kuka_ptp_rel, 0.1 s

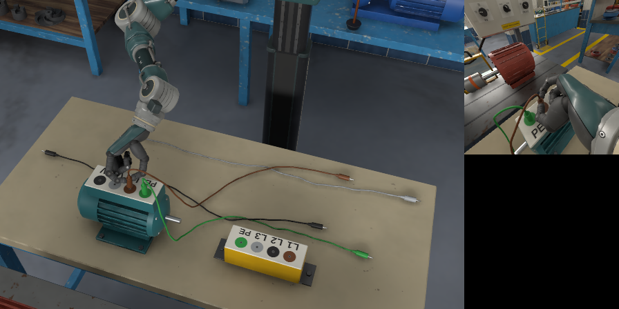R joints 49 41 -55 86 13 -63 121, 722 -231 191, 59 33 -73, 49 -87 0, 2, tips 17 34 106, 23 57 108, 7 45 63, -10 43 56, -22 41 51. Torso joints 845. Base. Camera 1405 206 1163, -64 -18 -75, -27 96 0

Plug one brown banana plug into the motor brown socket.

PTP_REL {A1 -0.14, A2 -0.10, A3 -0.01, A4 -0.23, A5 -0.16, A6 0.23, A7 0.07}
GRIP(0.0)
SET_thumb({thumb_x 1.0, thumb_y 3.4, thumb_z -2.4})
SET_index({index_x 0.5, index_y -2.1, index_z -2.5})
